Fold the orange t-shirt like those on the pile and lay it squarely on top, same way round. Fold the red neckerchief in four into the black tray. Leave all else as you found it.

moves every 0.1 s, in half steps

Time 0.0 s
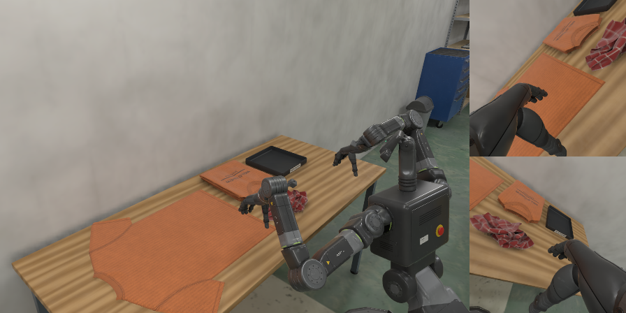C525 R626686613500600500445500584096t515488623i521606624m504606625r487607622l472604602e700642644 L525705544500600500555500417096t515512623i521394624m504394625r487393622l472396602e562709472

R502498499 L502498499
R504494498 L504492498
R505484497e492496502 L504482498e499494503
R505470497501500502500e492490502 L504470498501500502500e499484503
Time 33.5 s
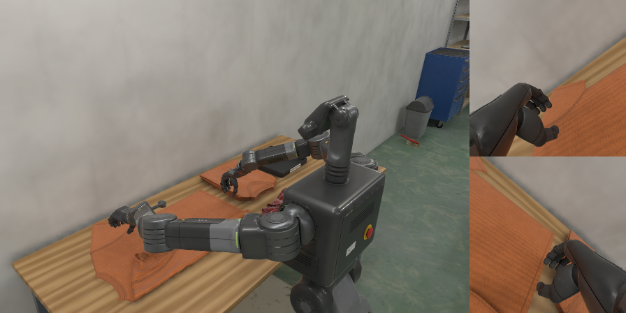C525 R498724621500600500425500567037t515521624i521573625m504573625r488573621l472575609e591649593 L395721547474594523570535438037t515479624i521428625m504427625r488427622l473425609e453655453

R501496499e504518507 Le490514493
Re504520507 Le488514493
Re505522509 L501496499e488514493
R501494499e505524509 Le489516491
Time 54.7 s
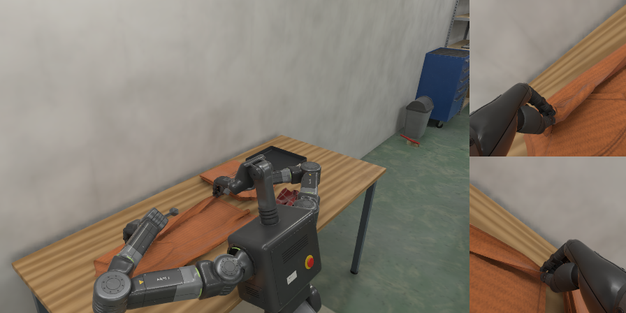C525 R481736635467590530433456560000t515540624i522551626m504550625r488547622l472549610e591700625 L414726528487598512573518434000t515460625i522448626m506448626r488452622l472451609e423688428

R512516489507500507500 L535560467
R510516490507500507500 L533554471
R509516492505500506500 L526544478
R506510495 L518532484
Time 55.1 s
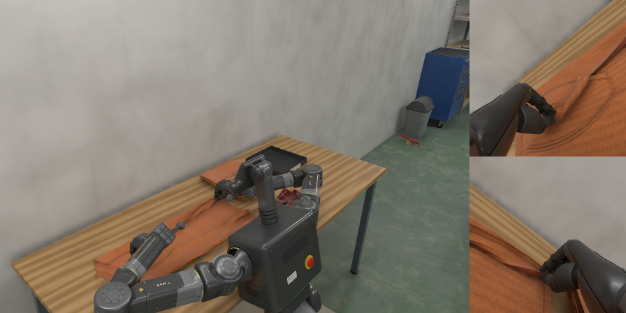C525 R483740634463587533435451558000t515540624i522551626m504550625r488547622l472549610e593703624 L420737523487598512573518434000t515460625i522448626m507448626r488452622l472451609e425693424

R504506496 L510518490
R501500499501500501500
hold
hold
hold
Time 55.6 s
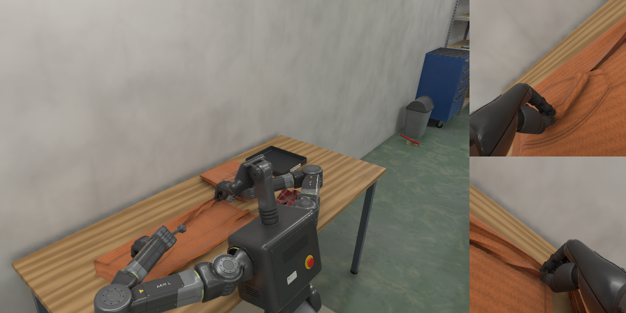C525 R483740634463586534435450558000t515540624i522551626m504550625r488547622l472549610e594703624 L421739522487598512573517434000t515460625i522448626m507448626r488452622l472451609e425694423

hold
R500498500496500496500t505534482i497480490m501493496r500502500l500502500 L501498499499500499500t505465481i497520491m498509495r500498500l500498501
R501496501490500490500t502514493i499496497m500505499r500508500l499509501 L501496499496500496500t502485492i498502498m498498498r499489501l498490501
R501496501489500488500t500490500i499514500m500515501r499518501l499521501 L501496499495498494500t500510499i499487500m498485500r499477502l499479501
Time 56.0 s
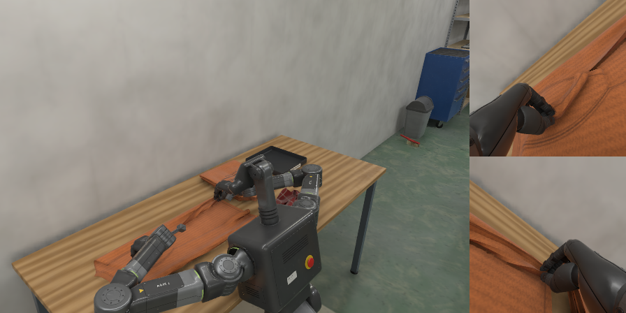C525 R483740634467589530433455560000t515541623i522554626m504554625r488551621l471554610e593703624 L421738522489599510573515434000t514459624i521446626m504446625r487446622l471446610e425694423

R500496500489500488500t500480501i499519500m500519501r500520501l500522500 L500496500496498496500t501519500i500481500m500480501r499475501l500476500
R500496500488500487500t501477501i499520498m501518500r500514500l501515499 L500496500496500496500t501524501i500481499m500481500r501484499l502485499e497486506
R500494500488500487500t500486501i500512499m500510500r501509499l502506499 L501496499496500496500t500515501i500488499m500491500r501495498l502493499e498488507
R500494500489500488500t500496500i500503500m500503500r500506499l501503499 L501496499495500494500t500505500i500496499l501498499
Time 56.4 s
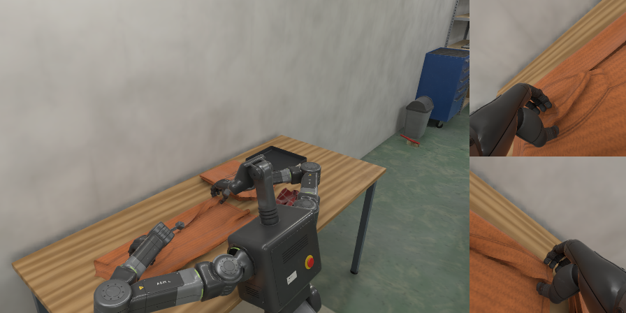C525 R483740634475594523430466563038t515520624i521574625m504573625r488570622l472573610e591700625 L421738522492599507574510434038t515480624i521427625m504427625r487427622l472426610e424692424

R500496500489500488500t500501500 L501498499495500494500m500501500
R500496500488500487500 L500496500496500496500t500499500i500501500
R500496500488500487500l500501500 L501498499496500496500t500499500
R500496500489500488500 L501496499495500494500
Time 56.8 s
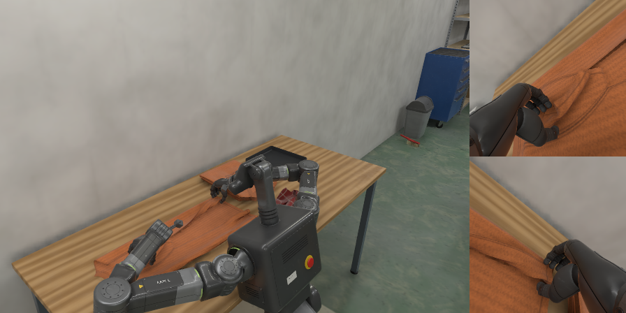C525 R483740633483598514427478565036t515521624i521572626m504572626r487573621l472575609e588698625 L421738522496600503575505434037t515479624i521427625m504428625r487427622l472425609e424691426

R500496500489500488500 L501496499495500494500
R500496500489500488500e483484502 L501496499496500496500
R500496500489500488500 L501498499496500496500
hold
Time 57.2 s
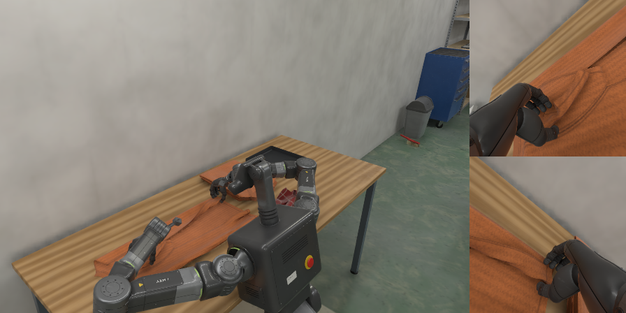C525 R483740633491599507426489566036t515521624i521572626m504572626r487573621l472575609e585696626 L421738522500600500575500433037t515479624i521427625m504428625r487427622l472425609e423690427

R500496500497500497500
hold
hold
R501498499
R499498499499500499500 L497498506
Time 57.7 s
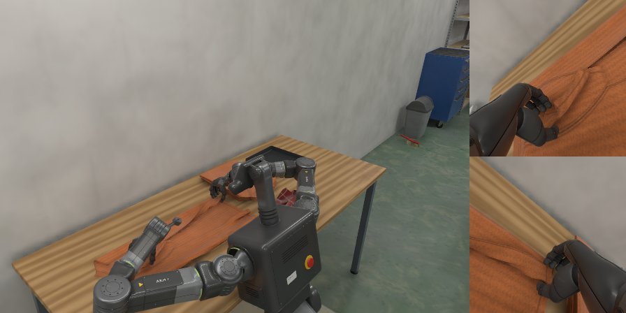C525 R483740634492599507426490566036t515521624i521572626m504572626r487573621l472575609e584695626 L421738522500600500575500433037t515479624i521427625m504428625r487427622l472425609e423690427

R494496500496500496500 L491496517
R490494501496500493500 L486494524
R489494502495500491500 L485494528
R493500501495500491500 L489500521
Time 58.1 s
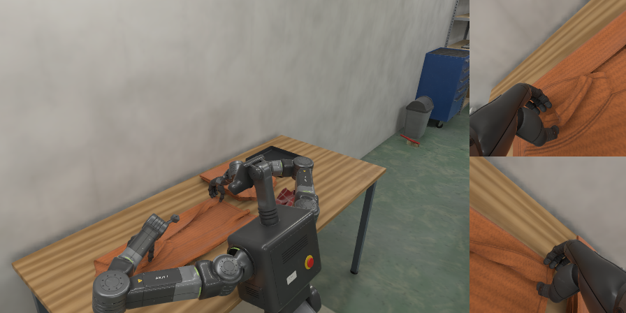C525 R482739634496600504426495567036t515521624i521572626m504572626r487573621l472575609e581694626 L418737526500600500575500434037t515479624i521427625m504428625r487427622l472425609e422689431

R499506499493500493500 L498508510
R510510490495500494500 L511512498499500499500
R520506481 L524508488497500497500
R531500474 L533502483496500496500
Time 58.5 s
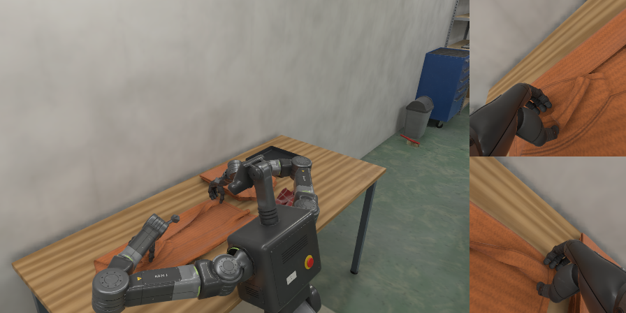C525 R483741632500600500426500567036t515521624i521572626m504572626r487573621l472575609e580694626 L420740526501600499575499433037t515479624i521427625m504428625r487427622l472425609e421689432

R535498470 L537498481495500494500e500490497
R535498470 L539496480495500494500
R534500469 L537498481495500494500
R534498469e528498495 L537498481495500494500
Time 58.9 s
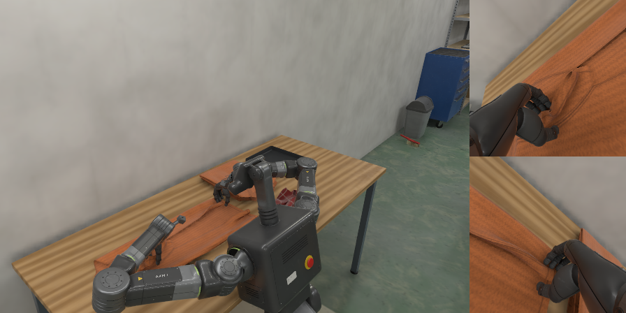C525 R490741626500600500426500567036t515521624i521572626m504572626r487573621l472575609e586695626 L427740523505600496575493434037t515479624i521427625m504428625r487427622l472425609e422688431

R534498469e527494494 L537498481493500493500
R533498471 L537498481495500494500
R533500471 L537500481495500494500
R526488473 L529490484495500494500
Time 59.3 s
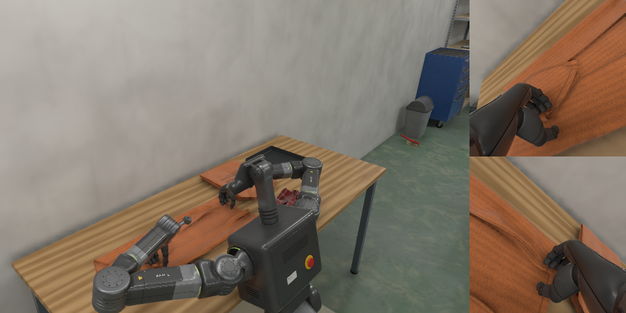C525 R496741620500600500426500567036t515521624i521572626m504572626r487573621l472575609e592695624 L435740519509599492574488434037t515479624i521427625m504428625r487427622l472425609e422687432

R514466476 L517470486493500493500
R504450477 L507454490495500491500
R501444477 L505448490495500491500
R499444479 L505450490493500493500
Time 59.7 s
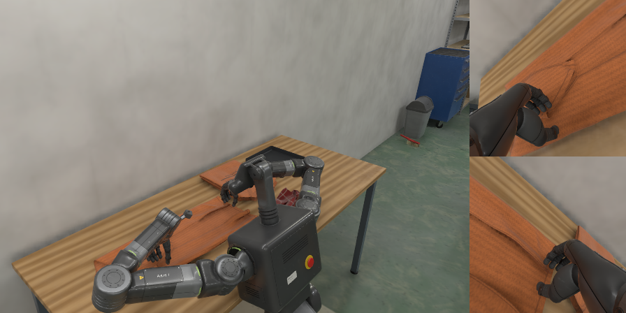C525 R498733616500600500426500567036t515521624i521572626m504572626r487573621l472575609e592692624 L438732517514598488573481435037t515479624i521428625m504428625r487427622l472425609e422684431

R499444479 L505450490493500493500
R501456483 L504460493493502493500
R500476492 L502478496
hold
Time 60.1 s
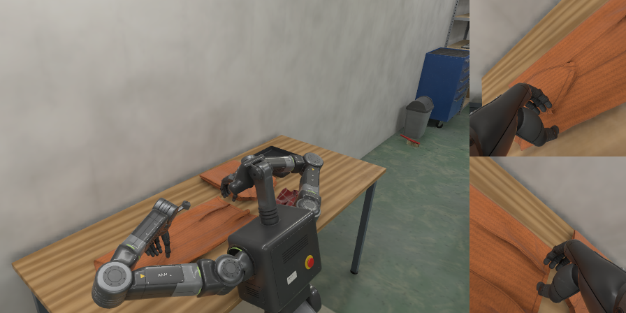C525 R498725613500600500426500567036t515521624i521572626m504572626r487573621l472575609e590689624 L438725515518597484572475435037t515479624i521428625m504428625r487427622l472425609e423682432

L501498499
R501498499
R501496499 L501496499
R503486497501500501500 L501488499501498501500
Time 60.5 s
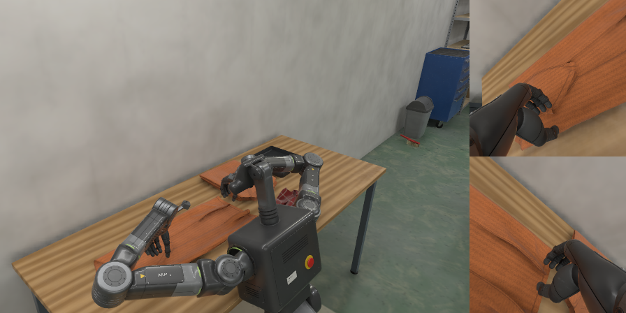C525 R498725613500600500426500567036t515521624i521572626m504572626r487573621l472575609e590689624 L438725515518597484572475435037t515479624i521428625m504428625r487427622l472425609e423682432

R503470497e499500499 L503472497e498498504
R504452496501500501500e496492496 L504454496501500501500e498490504
R503440497e496480493 L504442496e501478504
R503438497e495476491 L503438497e503472509
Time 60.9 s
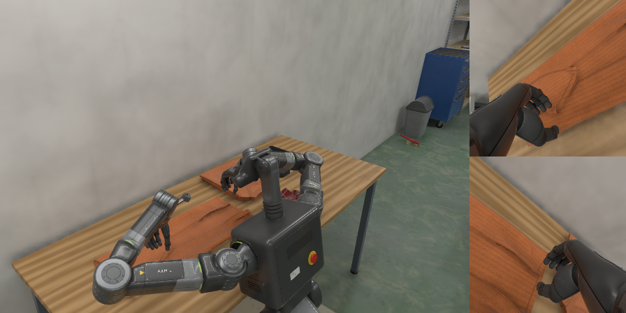C525 R498715612499600501426499567036t515521624i521572626m504572626r487573621l472575609e589686623 L439715515518597485572477435037t515479624i521428625m504428625r487427622l472425609e423679432

R501442499e492474491 L500440500e503470509
R500450500e496472490 L499448501e505470506
R500454500e497472491 L500454500e506470503
R500458500e499474490 L501460499e506472503
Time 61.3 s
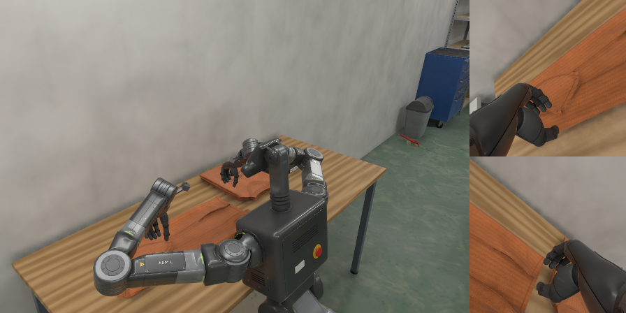C525 R498704613500600501426499567036t515521624i521572626m504572626r487573621l472575609e588681621 L438705515518597484572476435037t515479624i521428625m504428625r487427622l472425609e424673433

R500456500e499474490 L503458500e506472503
R500456500e496474490 L500456500e505472506
R500460500e495480491 L500458500e505478506
R500468500e493488490 L500466500e504484507
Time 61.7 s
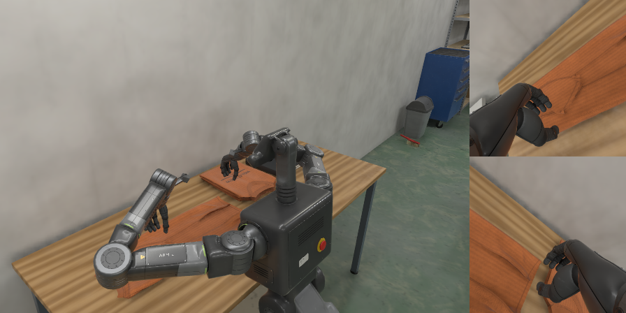C525 R498697613500600501426499567036t515521624i521572626m504572626r487573621l472575609e587676619 L438697515518597484572476435037t515479624i521428625m504428625r487427622l472425609e425668434

R500478500e493494490 L500478500e504492507
R500490500499500499500e493506493 L500490500499500499500e501504507
Re494510497 Le500510506
hold
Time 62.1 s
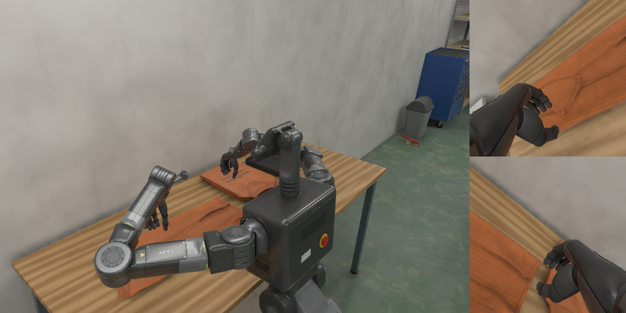C525 R497695613501600500426501567036t515521624i521572626m504572626r487573621l472575609e586676618 L438695515519597484572475436037t515479624i521428625m504428625r487427622l472425609e425668435

R501498499
hold
hold
B499497502
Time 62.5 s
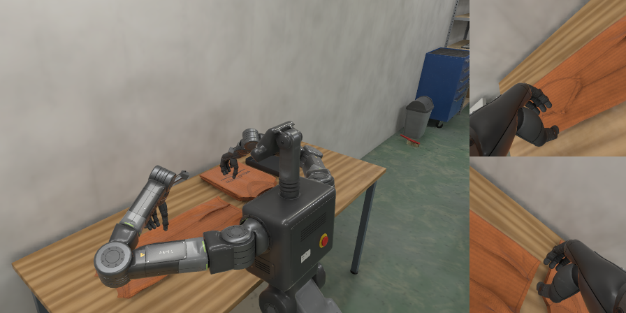C525 R497695613501600500426500567036t515521624i521572626m504572626r487573621l472575609e586676618 L438695515519597484572475435037t515479624i521428625m504428625r487427622l472425609e425668435

L501498499 B497489507
B494478515
B492466523
B489456530
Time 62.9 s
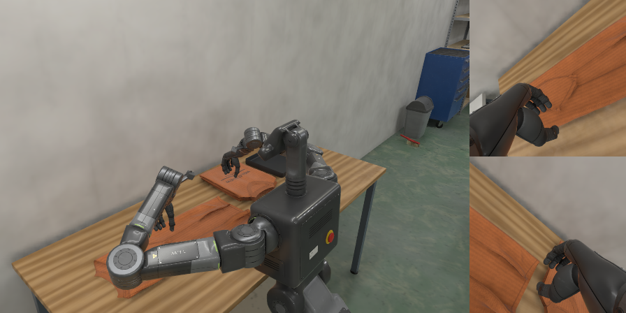C525 R500695616501600500422500563036t515521624i521572626m504572626r487573621l472575609e588676624 L446695515520597485575475439037t515479624i521428625m504428625r487427622l472425609e435668436

B487447535
B486441539
B485437543
B484434545
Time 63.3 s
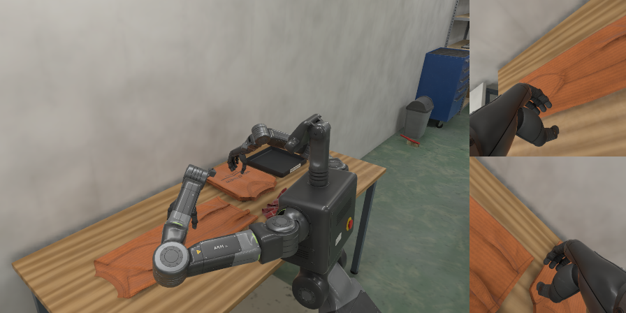C525 R507695624500600500415500553036t515521624i521572626m504572626r487573621l472575609e593676642 L465695518521597487582475448037t515479624i521428625m504428625r487427622l472425609e462668437

B485434545
B485434544
B486438542
B487444538
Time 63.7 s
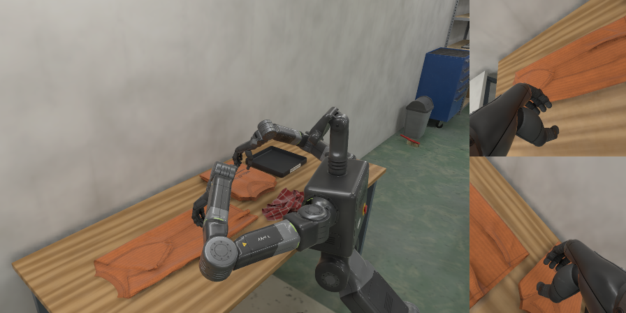C525 R513695634500600500409500542036t515521624i521572626m504572626r487573621l472575609e596676662 L485695523522597490588475459037t515479624i521428625m504428625r487427622l472425609e492668442

B488452533
B490461527
B492471520
R498496494 B495481512
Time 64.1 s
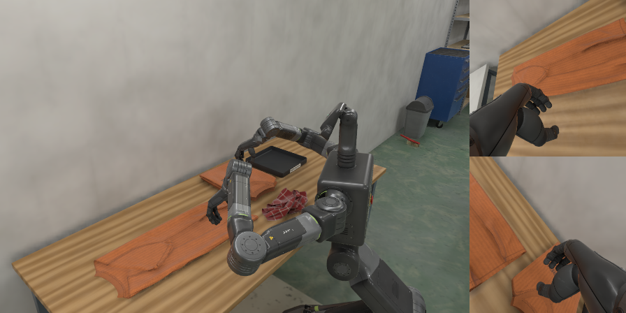C525 R516695640500600500407500536036t515521624i521572626m504572626r487573621l472575609e596676675 L496695527523597491591475466037t515479624i521428625m504428625r487427622l472425609e511668447

hold
hold
hold
hold
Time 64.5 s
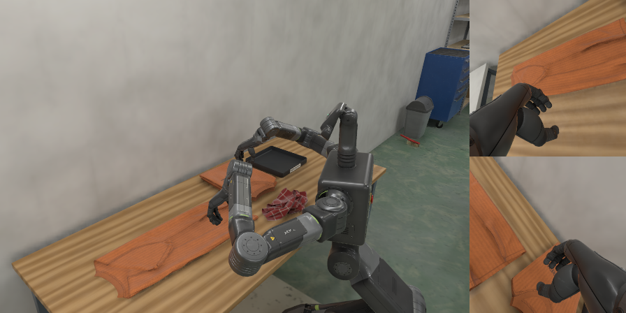C525 R515695640501600500406500535036t515521624i521572626m504572626r487573621l472575609e596676677 L495695527523597492591475466037t515479624i521428625m504428625r487427622l472425609e513668448

hold
hold
hold
hold
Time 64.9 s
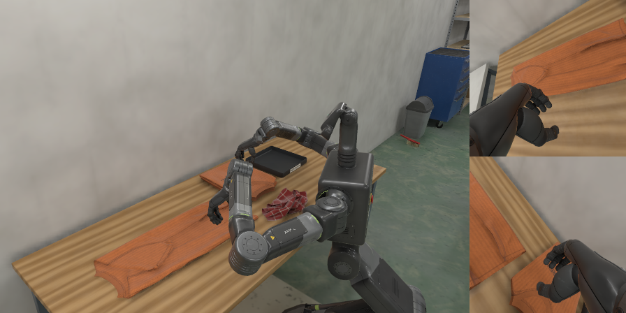C525 R516695640500600500406500535036t515521624i521572626m504572626r487573621l472575609e596676677 L496695528523597491591475466037t515479624i521428625m504428625r487427622l472425609e513668449

hold
R496500500500494500500t500497500i500503500m500503500r500503500l500503500 L506502510501498502500t500504500i500496500m500496500r500496500l500496500
R487504501500486500500t500493500i500507500m500507500r500507500l500507500 L512508525501494504500t500507500i500493500m500493500r500493500l500493500
R478510500500476500500 L518516545501492508500
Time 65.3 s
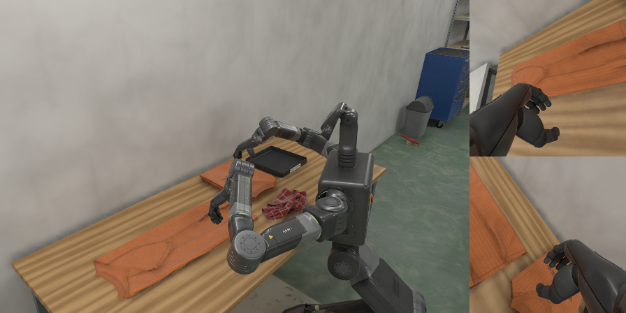C525 R514696640501600500404501529044t515517624i521577626m504577626r487577621l472580609e596677677 L497696531522597493592477468046t515483624i521423625m504423625r487423622l472420609e512668450

R472516500501468502500 L521522558502490510500r500496500
R465522499501464502500 L525528568502488510500
R464526497500464500500 L527532571502486510500e466496570
R464528495498464501500 L527534573503486512500e469488577
